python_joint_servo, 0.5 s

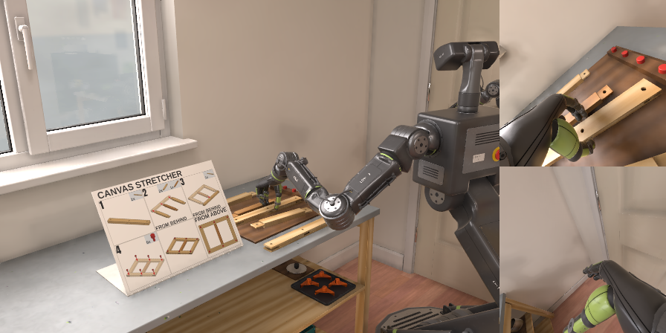R joints 10 61 32 124 78 -89 81, 418 -353 289, 35 71 -61, 80 -57 -21, 96, tips 15 -12 123, 21 106 124, 4 106 125, -13 107 122, -28 104 102. L joints -3 53 18 104 45 -74 16, 435 500 39, 0 1 -100, -97 -26 0, 43, tips 15 -18 124, 24 -76 125, 7 -76 125, -10 -40 66, -21 -39 59. Torso joints 295. Base. Camera -1043 1278 712, 86 -41 -30, -43 -90 -2
right.servo_j([0.180, 1.063, 0.562, 2.166, 1.358, -1.548, 1.412])
right.gripper.move(0.096)
right.move_thumb(0.015, -0.012, 0.123)
right.move_index(0.021, 0.106, 0.124)
right.move_middle(0.004, 0.106, 0.125)
right.move_ring(-0.013, 0.107, 0.122)
right.move_little(-0.028, 0.104, 0.102)
left.servo_j([-0.045, 0.925, 0.307, 1.820, 0.786, -1.296, 0.275])
left.gripper.move(0.043)
left.move_thumb(0.015, -0.018, 0.124)
left.move_index(0.024, -0.076, 0.125)
left.move_middle(0.007, -0.076, 0.125)
left.move_ring(-0.010, -0.040, 0.066)
left.move_little(-0.021, -0.039, 0.059)
torso.move(0.295)
base.move(0.000, 0.000, 0.000)

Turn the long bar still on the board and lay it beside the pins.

right.servo_j([0.181, 1.064, 0.560, 2.166, 1.358, -1.547, 1.413])
left.servo_j([-0.077, 0.902, 0.311, 1.817, 0.768, -1.264, 0.266])
left.move_ring(-0.010, -0.040, 0.065)
left.move_little(-0.021, -0.039, 0.060)
